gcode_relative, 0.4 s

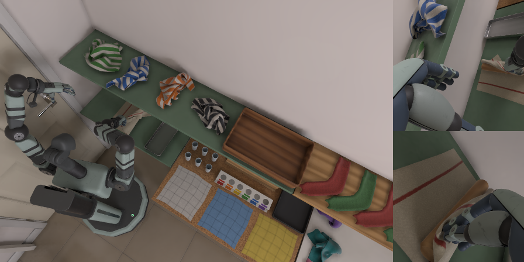R 432 -65 80, 1 1 -100, 98 -20 0, 0, tips 12 37 105, 17 43 106, 2 41 105, -10 38 103. L 347 104 462, 6 5 -100, -66 76 0, 81, tips 13 10 103, 18 -89 104, 3 -90 105, -11 -90 102. Base. Camera -144 -602 1431, 42 3 -91, 19 -98 6

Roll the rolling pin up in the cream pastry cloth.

T1 G91 G1 X0.8 Y27.4 Z-20.7
